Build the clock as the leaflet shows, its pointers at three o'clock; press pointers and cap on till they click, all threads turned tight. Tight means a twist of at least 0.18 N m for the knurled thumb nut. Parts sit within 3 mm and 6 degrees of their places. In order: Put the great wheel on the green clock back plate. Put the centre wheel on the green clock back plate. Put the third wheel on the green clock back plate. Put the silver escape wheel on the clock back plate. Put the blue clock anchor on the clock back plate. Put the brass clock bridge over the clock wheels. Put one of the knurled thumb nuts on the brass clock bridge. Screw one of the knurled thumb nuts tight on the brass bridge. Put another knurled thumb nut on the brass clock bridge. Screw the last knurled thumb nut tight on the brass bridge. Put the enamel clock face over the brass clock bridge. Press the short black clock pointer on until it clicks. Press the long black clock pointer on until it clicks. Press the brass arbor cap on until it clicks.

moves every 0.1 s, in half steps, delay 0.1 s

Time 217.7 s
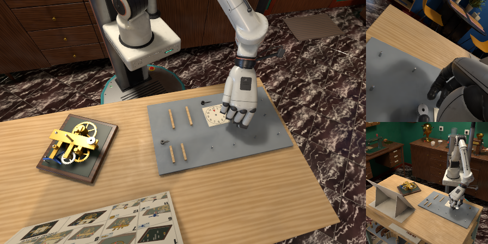C561 R559659347500600500495500400018t524539654i524595656m509562605r486557594l470556585e485542434

R499510501
R499510501
R497510500
R497506500
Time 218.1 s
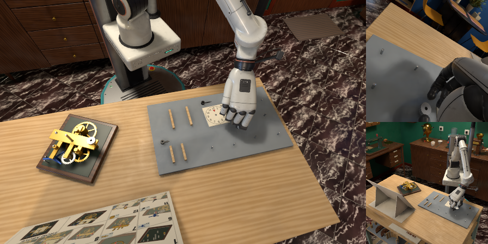C561 R560661347500600500495500400018t524539654i524595656m509562605r486557594l470556585e486542433

R497504500
R499502501
R499502501
R499502501
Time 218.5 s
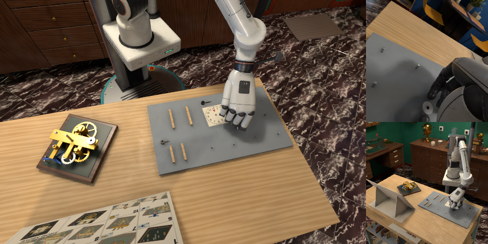C561 R559662347500600500495500400018t524539654i524595656m509562605r486557594l470556585e486543433

R497504500
R499498501i500500501
hold
hold
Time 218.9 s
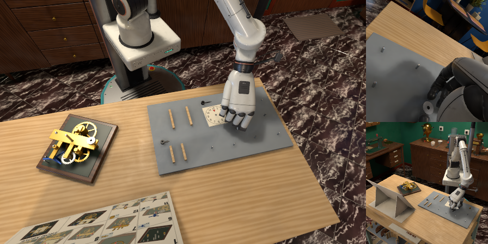C561 R560662347500600500495500400019t524538654i524595656m509562605r486557594l470556585e486543433

Ri500500501
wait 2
Rt500502500i500498500
R496500501t500505500i500495500
hold
Ri500495500
